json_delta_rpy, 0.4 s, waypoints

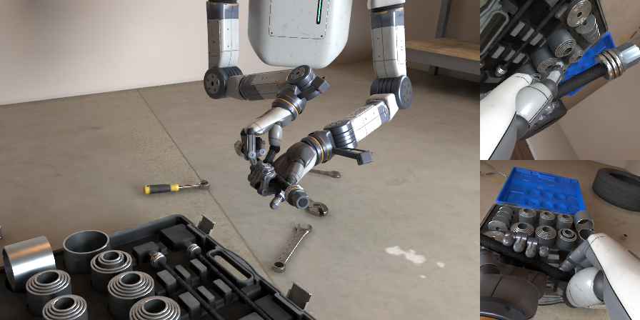R 379 -44 250, 44 8 -90, 43 -89 13, 0, tips 14 44 122, 17 53 124, 7 45 62, -11 44 56, -22 42 51. L 478 -50 301, 58 -71 40, -27 29 92, 0, tips 58 -99 78, 22 -52 78, 5 -49 71, -12 -47 66, -29 -48 71. Camera 1288 18 643, -92 -11 -38, -13 99 4

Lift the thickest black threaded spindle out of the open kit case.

{"right": {"position": {"x": 0.1, "y": 0.0, "z": -1.0}, "rotation": {"roll": 0.3, "pitch": -0.3, "yaw": -0.3}, "thumb": {"thumb_x": 0.9, "thumb_y": 4.9, "thumb_z": -2.0}, "index": {"index_x": 1.0, "index_y": -5.1, "index_z": -2.0}, "middle": {"middle_x": -0.1, "middle_y": -0.5, "middle_z": 0.2}, "ring": {"ring_x": 0.4, "ring_y": -0.7, "ring_z": -0.1}, "little": {"little_x": 0.8, "little_y": -1.0, "little_z": -0.1}}, "left": {"position": {"x": 1.8, "y": -0.1, "z": -0.1}, "rotation": {"roll": -0.2, "pitch": 1.1, "yaw": 0.1}, "thumb": {"thumb_x": 7.0, "thumb_y": 2.8, "thumb_z": 1.9}, "index": {"index_x": 0.0, "index_y": 0.2, "index_z": -1.9}, "middle": {"middle_x": 0.0, "middle_y": 0.3, "middle_z": -3.4}, "ring": {"ring_x": 0.0, "ring_y": 0.4, "ring_z": -2.6}, "little": {"little_x": 0.0, "little_y": 0.3, "little_z": -0.8}}}
